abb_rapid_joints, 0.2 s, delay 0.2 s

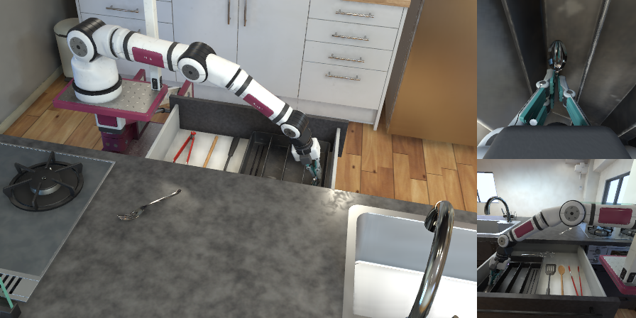R joints -78 83 11 40 9 40 69, 353 792 698, -22 36 -91, 0 -93 -37, 5. Torso joints 361. Camera 1664 768 1803, -76 -14 -64, -21 98 3
MoveAbsJ [-77.7,82.6,11.2,39.7,9.5,39.6,68.5], vmax, fine, tool0;
g_MoveTo 5.2;
Set_torso [361.2];

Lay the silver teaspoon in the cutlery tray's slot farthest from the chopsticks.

MoveAbsJ [-77.8,82.8,11.2,39.6,9.5,39.6,68.5], vmax, fine, tool0;
g_MoveTo 20.2;
